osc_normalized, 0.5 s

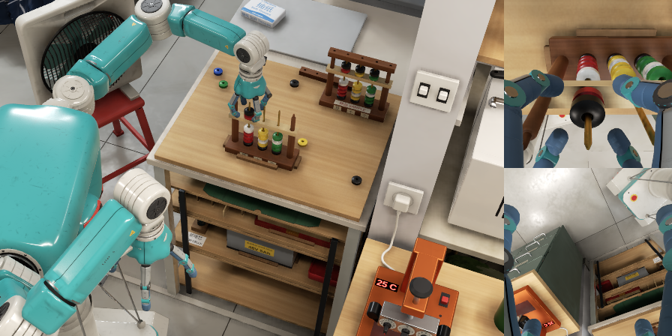R 349 -296 1197, 0 0 -100, 0 100 0, 126, tips 0 -73 123, 72 0 123, 0 72 123, -72 0 123. L 488 401 920, 0 -1 -100, 89 46 -1, 55, tips 0 35 123, 34 0 123, 0 -34 123, -33 0 123. Base. Camera 543 -1028 2349, -2 65 -76, 100 6 3

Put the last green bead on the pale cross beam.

[0.000, 0.000, 0.000, 0.000, 0.000, 0.000, -1.00, 0.000, 0.000, 0.000, 0.000, 0.000, 0.000, 0.000, 0.000, 0.000, 0.000, 0.000, 0.000, -0.001, -0.001, 0.060, 0.000, 0.000, 0.000, 0.03, 0.000, 0.000, 0.000, 0.000, 0.000, 0.000, 0.000, 0.000, 0.000, 0.000, 0.000, 0.000, 0.000, 0.000, 0.000]
